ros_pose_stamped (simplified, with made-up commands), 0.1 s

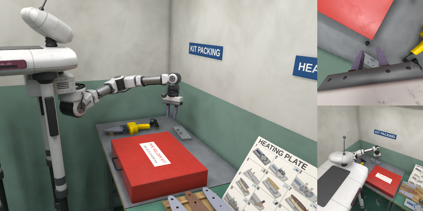R 767 -121 177, -11 -7 -99, -51 86 0, 35. Base. Camera -6 -1250 676, 49 82 -30, 86 -51 1
pose: {position: {x: 0.7673, y: -0.1206, z: 0.1774}, orientation: {x: 0.265, y: -0.962, z: 0.017, w: 0.061}}
gripper: {position: 0.0354}
base: {forward: 0.0000, left: 0.0000, turn_left: 0.000}

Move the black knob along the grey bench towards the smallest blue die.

pose: {position: {x: 0.7798, y: -0.1323, z: 0.1354}, orientation: {x: 0.201, y: -0.979, z: 0.009, w: 0.043}}
